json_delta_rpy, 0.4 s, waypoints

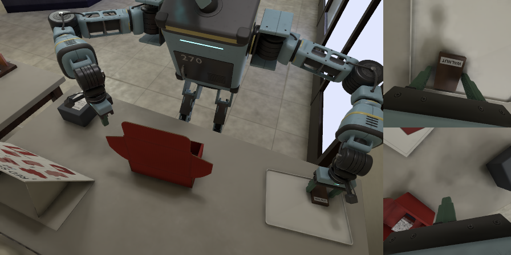R 491 -265 136, 0 -1 -100, -48 -88 1, 0. L 429 568 19, -1 0 -100, 8 -100 0, 72. Base. Camera 937 205 778, -63 -18 -76, -32 95 4

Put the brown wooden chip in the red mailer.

{"right": {"position": {"x": 0.1, "y": 0.0, "z": -0.2}, "rotation": {"roll": 0.4, "pitch": -0.1, "yaw": 0.8}}, "left": {"position": {"x": 0.0, "y": 0.0, "z": 0.2}, "grip": 0.41}, "base": {"forward": 0.2, "left": -0.1, "turn_left": 0.0}}
